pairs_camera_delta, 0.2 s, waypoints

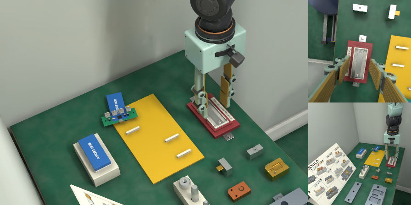R 156 1 1248, 8 68 73, -87 41 -28, 56. Camera 996, -8 -68 -73

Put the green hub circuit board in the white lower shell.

position x=-2 y=-1 z=+1 rotation rx=-0.1 ry=-0.7 rz=-0.7 grip=+4
